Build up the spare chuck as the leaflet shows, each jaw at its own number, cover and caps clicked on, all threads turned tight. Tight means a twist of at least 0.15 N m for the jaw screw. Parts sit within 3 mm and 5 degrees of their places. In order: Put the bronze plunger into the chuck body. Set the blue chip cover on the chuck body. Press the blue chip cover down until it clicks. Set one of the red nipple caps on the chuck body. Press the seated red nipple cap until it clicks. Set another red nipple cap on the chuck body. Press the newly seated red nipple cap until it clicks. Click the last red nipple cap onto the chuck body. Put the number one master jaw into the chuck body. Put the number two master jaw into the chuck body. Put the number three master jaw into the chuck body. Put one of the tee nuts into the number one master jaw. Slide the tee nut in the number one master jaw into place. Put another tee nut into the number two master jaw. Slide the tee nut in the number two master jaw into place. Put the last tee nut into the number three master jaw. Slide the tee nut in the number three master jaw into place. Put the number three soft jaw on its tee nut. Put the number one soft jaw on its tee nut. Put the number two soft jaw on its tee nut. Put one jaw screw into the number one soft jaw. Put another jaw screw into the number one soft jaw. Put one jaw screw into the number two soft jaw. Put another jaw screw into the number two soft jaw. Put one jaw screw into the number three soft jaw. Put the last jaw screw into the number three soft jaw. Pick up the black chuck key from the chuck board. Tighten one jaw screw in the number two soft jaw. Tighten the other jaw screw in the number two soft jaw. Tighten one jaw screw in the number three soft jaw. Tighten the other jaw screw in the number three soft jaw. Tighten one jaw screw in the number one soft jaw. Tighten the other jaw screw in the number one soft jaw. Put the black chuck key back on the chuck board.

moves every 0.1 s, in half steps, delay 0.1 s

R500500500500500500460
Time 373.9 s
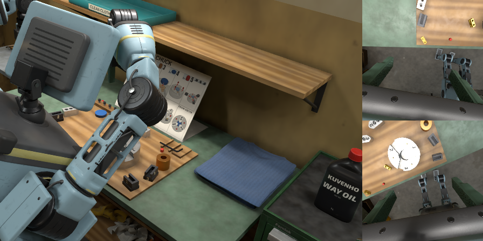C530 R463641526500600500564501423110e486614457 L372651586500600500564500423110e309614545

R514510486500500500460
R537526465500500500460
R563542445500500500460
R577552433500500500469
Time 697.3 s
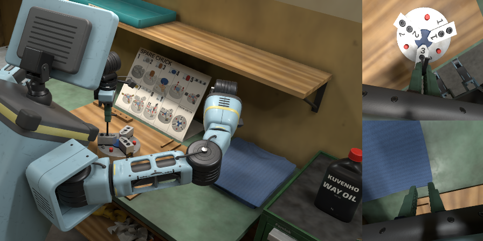C530 R546690531500600500435500424022e529656459 L450684549503600500493500400006e387639594

L500502498498616500500
L498502498500616500500e510526504
L498502498500614500500
L498502498500616500500
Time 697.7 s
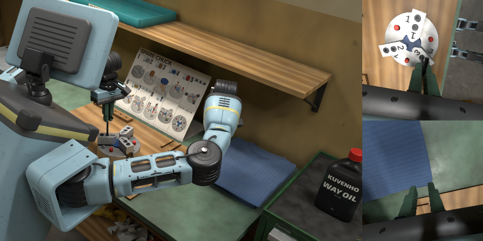C530 R546690531500600500435500424022e529656459 L450684549502600498419500441006e389646596

L498502498500618500500e510524502
L498502500498616500500
L498502500498616500500
L498502500500616498500e510524500
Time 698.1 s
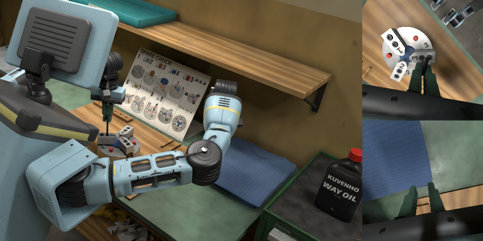C530 R546690531500600500435500424022e529656459 L450685549499600497403500524006e392651596

L498502500500616498500
L498502502500614500500
L500502502500616500500e508514498
L500502502500616500500
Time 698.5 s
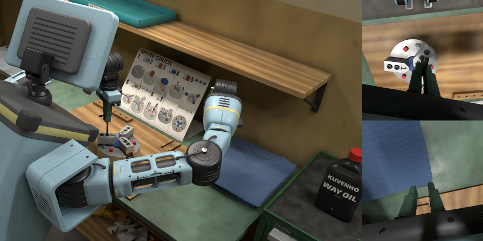C530 R546690531500600500435500424022e529657459 L449685549497600499456500590006e395657595

L500502502500616500500
L500502502500614500500
L502500502500580500500
L500500502500534500500
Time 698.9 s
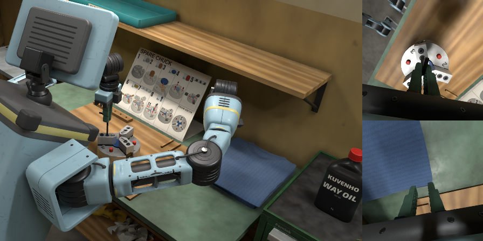C530 R546691531500600500435500424022e529656459 L449685550497600501537500593006e397660595

L500500500
hold
hold
L500494500e494486502
L500488500500496500500e492476502
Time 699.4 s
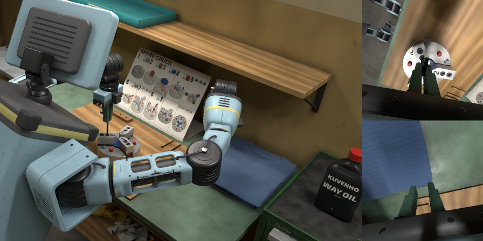C530 R546690531500600500435500424022e529656459 L449685550497600502544500590006e397661594

L500486500500486500500e492478502
L500490500498474500500
L500494500500444500500
L500498498500408500500
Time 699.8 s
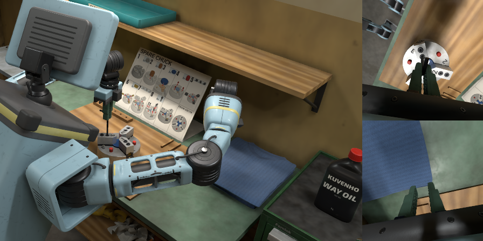C530 R547690531500600500435500424022e529656459 L449682550497600501534500594006e396657595

L500500498500388500500e488476502
L500500498500382502500
L500500498500380500500
L500500498500382500500e486478502
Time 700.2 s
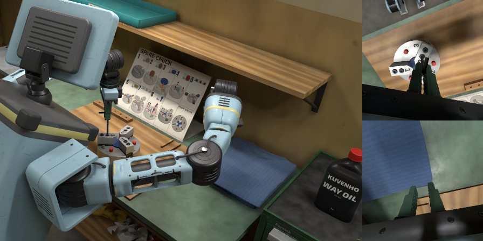C530 R546690531500600500435500424022e529656459 L449682549497600499458500591006e394653595

L502500498500382502500
L502500498500380502500e484470500
L502500498500380500500
L502500500500380500500
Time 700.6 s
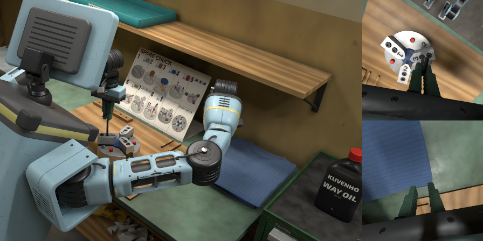C530 R547690531500600500435500424022e529656459 L450682549499600497403500524006e391648595

L502500500500380500500e486474498
L502498500500382500500
L502500500500382502500e490468492
L502500502500380502500
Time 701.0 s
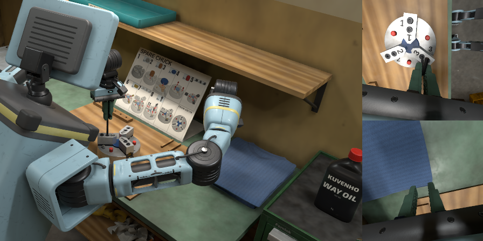C530 R546691531500600500435500424022e529656459 L450682549502600497420500439006e388642595

L502500502500382500500e486466492
L500500502500382500500
L500500502500382500500e490464486
L500500502500380500500
